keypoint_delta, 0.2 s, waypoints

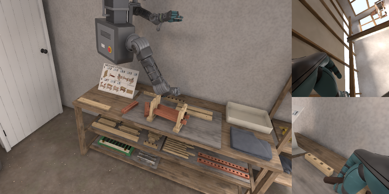R 269 925 1557, -35 90 25, 3 -26 97, 4, tips 16 32 124, 16 59 125, 6 44 65, -10 42 58. L 276 180 1427, 99 0 -13, 11 47 87, 22, tips 16 -21 124, 15 -72 125, 7 -43 74, -10 -40 66. Base. Camera 1811, 5 52 85, 100 -9 0

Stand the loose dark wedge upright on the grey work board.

R483493510524506508518506498t501506498i501495498m500500501r500500500 L500500500 B500500500
